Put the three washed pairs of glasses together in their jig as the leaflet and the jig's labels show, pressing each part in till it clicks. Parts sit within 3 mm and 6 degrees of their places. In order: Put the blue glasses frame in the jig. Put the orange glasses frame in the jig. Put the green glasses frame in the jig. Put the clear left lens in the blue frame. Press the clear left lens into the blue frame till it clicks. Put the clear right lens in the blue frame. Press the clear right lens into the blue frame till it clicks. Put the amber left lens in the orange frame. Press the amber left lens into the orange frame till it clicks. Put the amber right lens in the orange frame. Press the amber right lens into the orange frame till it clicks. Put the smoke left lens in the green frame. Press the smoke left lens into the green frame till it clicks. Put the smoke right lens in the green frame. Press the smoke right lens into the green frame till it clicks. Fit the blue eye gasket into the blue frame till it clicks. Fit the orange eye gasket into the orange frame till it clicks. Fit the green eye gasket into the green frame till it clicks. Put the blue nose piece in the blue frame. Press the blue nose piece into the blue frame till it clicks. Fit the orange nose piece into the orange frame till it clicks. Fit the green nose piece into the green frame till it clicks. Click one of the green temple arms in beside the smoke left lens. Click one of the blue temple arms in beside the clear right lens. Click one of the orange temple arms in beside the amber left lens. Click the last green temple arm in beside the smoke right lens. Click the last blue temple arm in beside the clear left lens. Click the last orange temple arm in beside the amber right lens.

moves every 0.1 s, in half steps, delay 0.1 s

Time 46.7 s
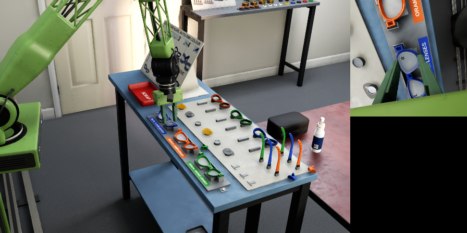C529 R495710606508598483409500460036e460537601

hold
hold
R500500500502500500515
R500500500500500500505
hold
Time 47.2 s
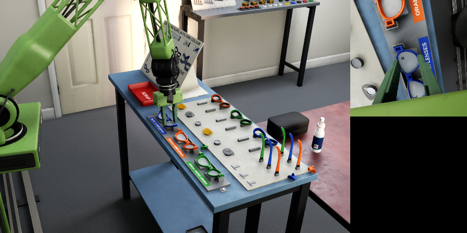C529 R495711606508598483409500460042e460537601

hold
hold
hold
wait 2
R500500500500500500460
hold
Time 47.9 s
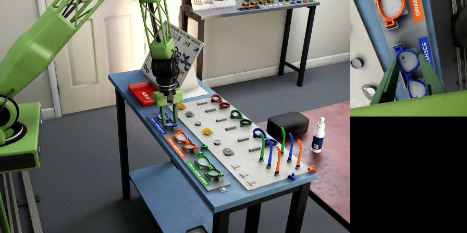C529 R495710606508598483409500460041e460537602

hold
hold
hold
hold
R500502500
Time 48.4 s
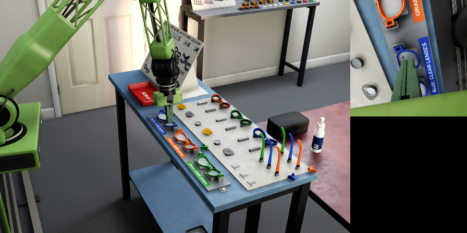C529 R495710606508598483409500460000e460537602

R500506500
R500510500500500498500
R500512500
R500510500
R500508500
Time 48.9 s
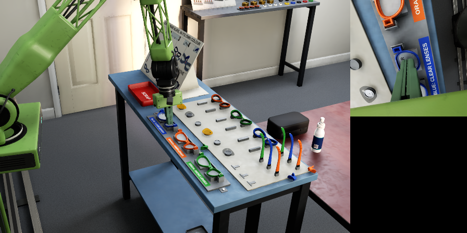C529 R495713606508598483409501460000e462539603

R500506500
hold
hold
R501488504
R503472512502500501500
R508460535505498503500
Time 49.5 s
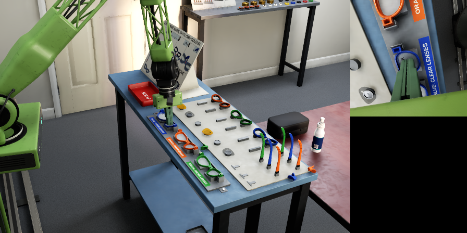C529 R495711606508598483409501460000e460537602

R517462562507498504540
R523472587507500504540
R527482603509500504540
R529490610512498505538
R530494608512498505500
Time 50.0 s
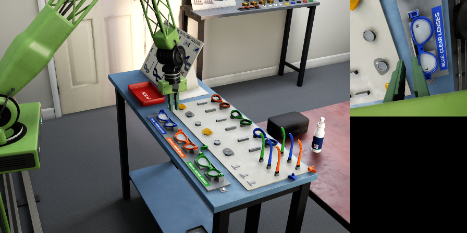C529 R500704627505599490409500459029e455536609

R527500596511500503500
R522508583511500503500
R516512558509498504500
R509516537507498504500
R504518517
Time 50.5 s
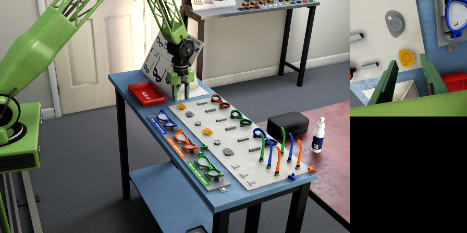C529 R506705649501600498409500458047e457543617

R501518504
R500512498
R500508500
R500504500
hold
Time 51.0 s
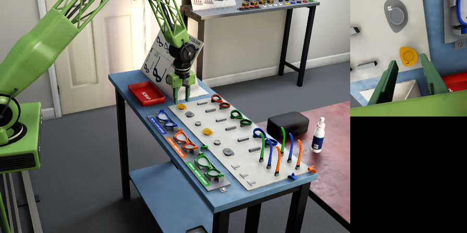C529 R506708650500600500409500458047e458545618

hold
R500514498
R498528499
R500530498
R500518500
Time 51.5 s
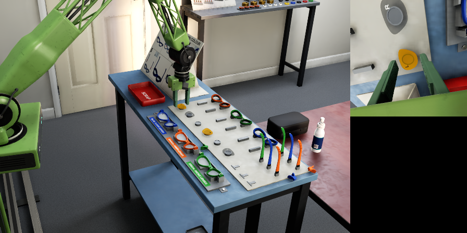C529 R506712650500600500409500458047e460547619

R500508500
hold
hold
R500498500502500500485
hold
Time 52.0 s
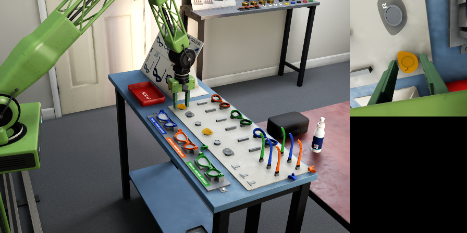C529 R506714650500600500409500457047e461548620

hold
hold
hold
hold
R500500500500500500492
hold
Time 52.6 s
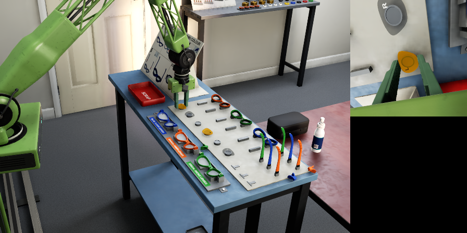C529 R506714650500600500409500458036e461548619

hold
R499484496500500500504
R499470488
R499462463502500501500
R501468436505500503500
R501476411507500504500
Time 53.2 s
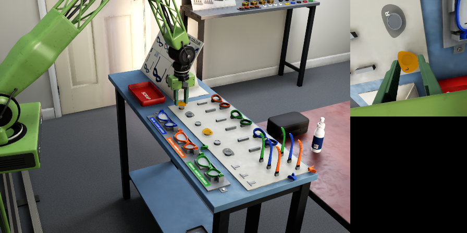C529 R506708645500600502409500457036e459542612

R498480400507500504500
R499488393507500504500
R498490391507500504500
R498494391507502504500
R499496393507502504500
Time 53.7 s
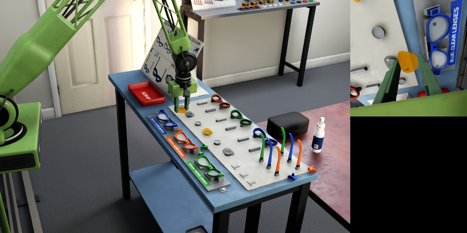C529 R506704617496600509409500458036e464535590

R499498393505500505500
R499502395505500505500
R500506405507500502500
R499510420507500502500
R499516445505500503500
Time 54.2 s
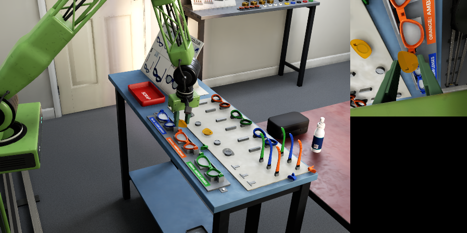C529 R506704589493598516409500458036e469534569

R500520467503500503500
R501518485
R501514496
R500508500
hold
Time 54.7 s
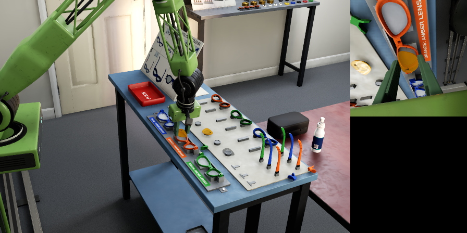C529 R506708583491598518409499458036e472537565

hold
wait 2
R500504500
R500506500
R500510500
R498510500
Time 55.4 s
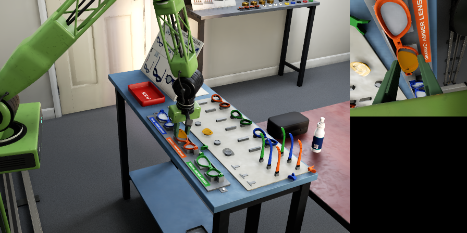C529 R506709583491598518409499458036e473538565

R500508500
hold
R500500500
hold
R500500500502500500515
R500500500502500500505
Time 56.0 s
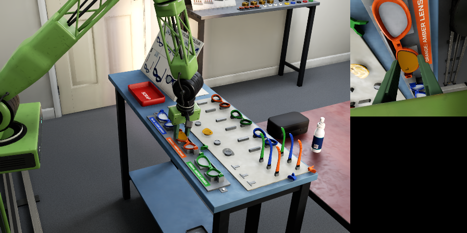C529 R505711583491598518409499458036e474539565

hold
hold
hold
hold
R500500500500500500460
hold
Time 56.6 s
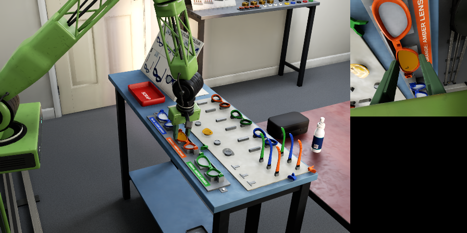C529 R505711583491598519409500458039e474539565

hold
hold
hold
hold
hold
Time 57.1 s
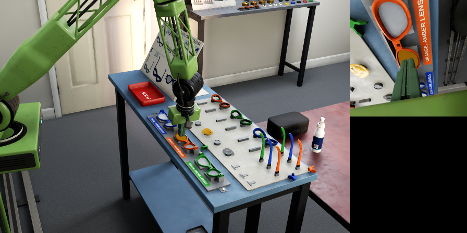C529 R505711583491598519409500458000e474539565

R500506500
R500510500498500499500
R500512502
R499510502
R500510500
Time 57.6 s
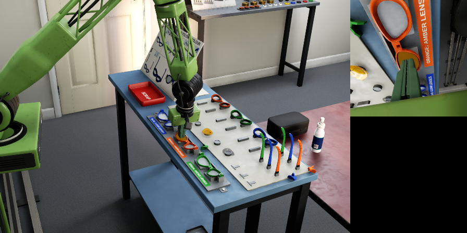C529 R505713583492598518409500458000e475541566

R500506498
hold
R500504500
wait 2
R502488500
R507472502498500499500
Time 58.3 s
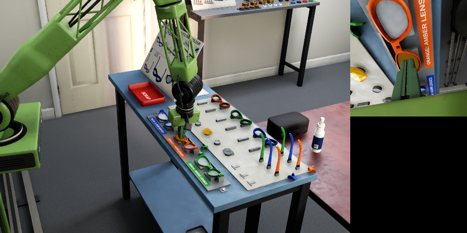C529 R506712583492598518409500458000e475540566

R526460512493500498500
R547460524491500496540
R568472535488500495540
R582484542488500493540
R582496542486500495531
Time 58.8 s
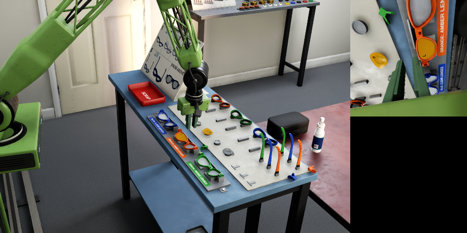C529 R520704590496600509409500458030e471538573

R570502534488500495500
R549508523490500492500
R530512513490500494500
R514516507
R504516501
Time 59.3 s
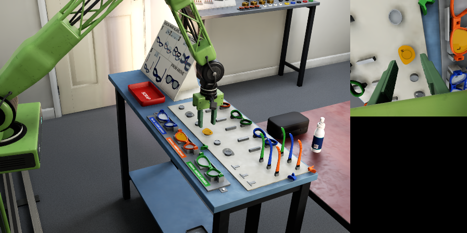C529 R532706596500600500409500458047e475543580

R500512498
R500508500
hold
hold
hold
R500516500
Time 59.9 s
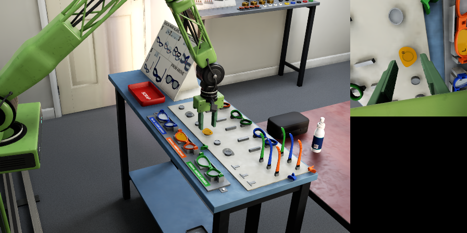C529 R532708596500600500409500458047e476545580

R501530498
R501530498500498500500
R500518500
hold
hold
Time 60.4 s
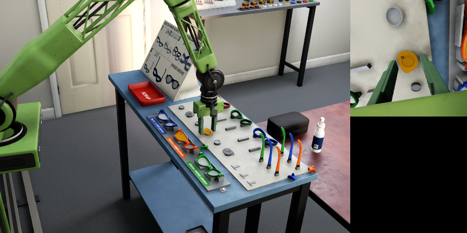C529 R532714596500600500410500457047e479548581

R500500500500500500484
hold
hold
hold
hold
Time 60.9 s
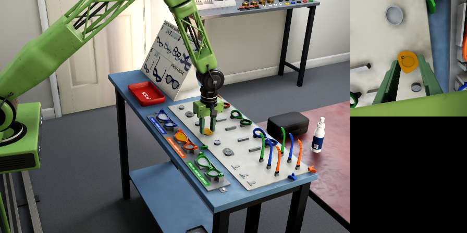C529 R532714596500600500410500457036e479548581

R500500500500500500493
hold
hold
R500486498
R499472494498500499500
R489464478495500497500
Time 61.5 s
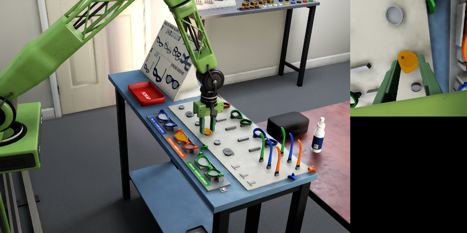C529 R532712595500600500410500457036e477546580

R476466462493500498500
R463472441491500496500
R456480428489500497500
R452490421489500497500
R452498423488500495500
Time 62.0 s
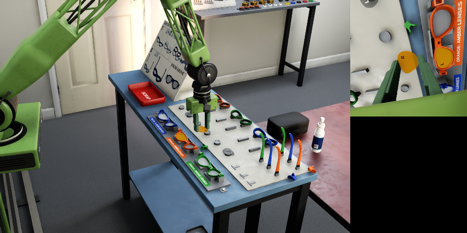C529 R523705581504600493410500457036e471537573

R457502432488500495500
R466506444489500497500
R478510460491500496500
R488514474493500498500
R495516489496500499500
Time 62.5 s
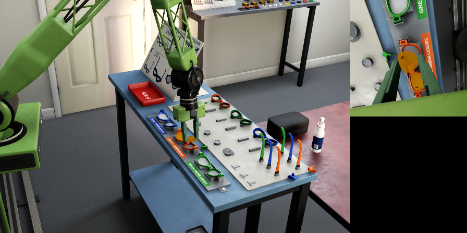C529 R514706566508598484410501457036e470535569

R497514497
R498508500
hold
hold
hold
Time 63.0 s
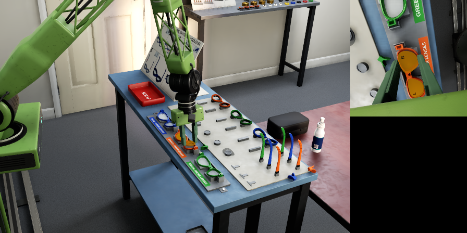C529 R514708565509598483410500457036e471537569

R500502500
R502504500
R502506500
R500510500
R500510500
R500506500
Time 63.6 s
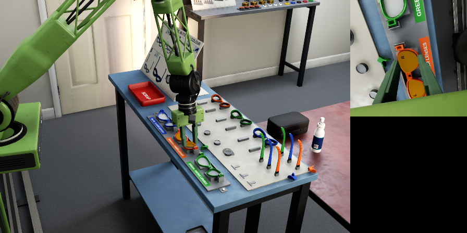C529 R514710565508598483410500457036e472538569

hold
hold
R500500500500500500515
R500500500500500500505
hold
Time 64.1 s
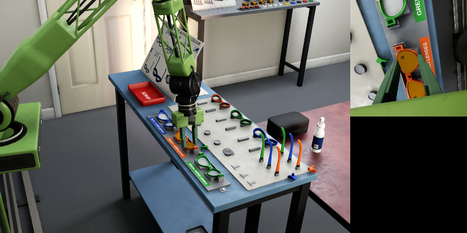C529 R514711565509598483410500457041e473539569

hold
hold
hold
R500500500500500500460
hold
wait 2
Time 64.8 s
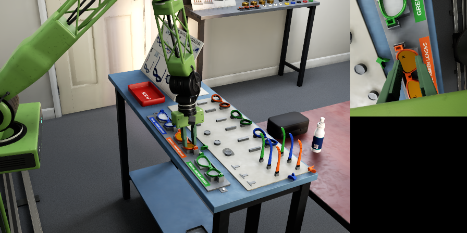C529 R514711565509598483410500457014e473539569

hold
hold
R500502500
R500506500
R500510498
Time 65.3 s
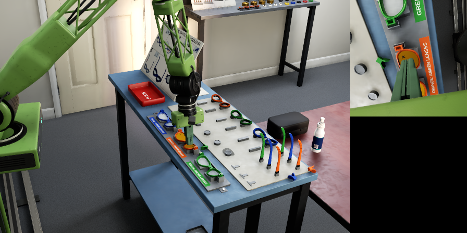C529 R514711565509598483410500457000e473539569

R500510498
R500510498
R500508500
R502506500
hold
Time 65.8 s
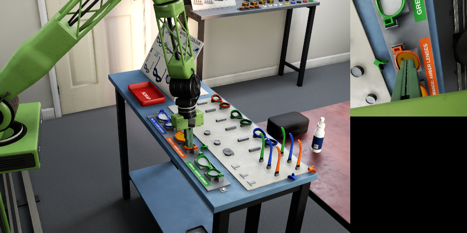C529 R514713565509598483410500457000e475541569

hold
R502490500
R506476499
R520466497504500501500
R538464495507500504540
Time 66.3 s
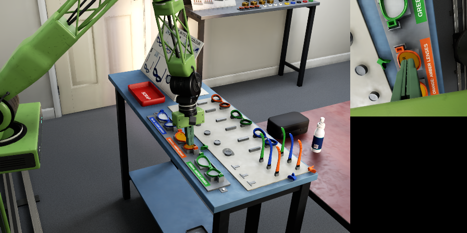C529 R516709565508598484410500457000e472538568

R562472491507500504540
R582480488509500504540
R591488486512500505531
R591492484512500505500
R582498488511500503500
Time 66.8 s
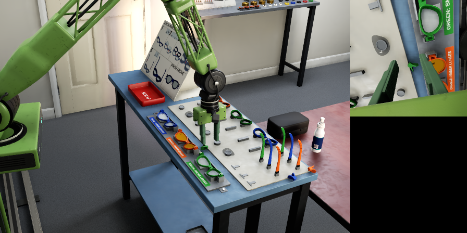C529 R534704562504600492410500457047e475539561

R568504492509500504500
R550510492509500504500
R532514496509500502500
R514516499
R504516499
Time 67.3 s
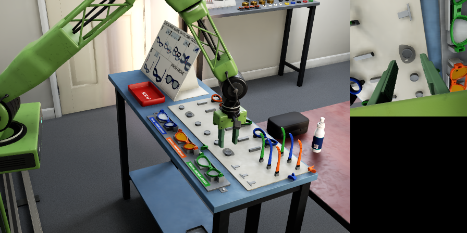C529 R549706560500600500410500457047e483548555

R500512500
R500508500
R500506500
hold
hold
